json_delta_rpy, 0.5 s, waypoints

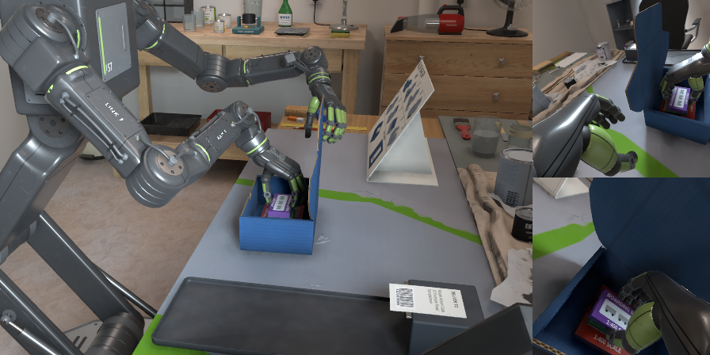R 458 26 776, 0 0 -100, 100 0 0, 43, tips 14 16 124, 20 74 125, 4 74 125, -13 74 121, -27 70 109. L 524 230 872, -22 -36 -91, -70 71 -12, 53, tips 15 -15 124, 20 -81 125, 4 -86 125, -13 -83 121, -28 -85 109. Base. Camera 567 -1153 1324, -12 92 -38, 99 13 0

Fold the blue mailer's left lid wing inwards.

{"right": {"position": {"x": -0.9, "y": -1.4, "z": -6.4}, "rotation": {"roll": -0.2, "pitch": 0.4, "yaw": -0.1}, "grip": 0.29, "thumb": {"thumb_x": 3.0, "thumb_y": 38.0, "thumb_z": -11.0}, "index": {"index_x": 0.0, "index_y": -20.5, "index_z": -5.0}, "middle": {"middle_x": 0.0, "middle_y": -11.6, "middle_z": -2.9}, "ring": {"ring_x": 0.3, "ring_y": -3.9, "ring_z": -0.7}, "little": {"little_x": 0.1, "little_y": 0.3, "little_z": 0.0}}, "left": {"position": {"x": 32.1, "y": -7.5, "z": -0.8}, "rotation": {"roll": -4.2, "pitch": 8.6, "yaw": 4.5}, "grip": 0.43, "thumb": {"thumb_x": 0.0, "thumb_y": -4.6, "thumb_z": 0.0}, "index": {"index_x": 0.5, "index_y": 7.7, "index_z": 0.0}, "middle": {"middle_x": 0.0, "middle_y": 9.9, "middle_z": 0.2}, "ring": {"ring_x": 0.0, "ring_y": 8.5, "ring_z": 0.0}, "little": {"little_x": 0.0, "little_y": 7.8, "little_z": 0.0}}, "base": {"forward": -0.1, "left": 0.0, "turn_left": 0.0}}
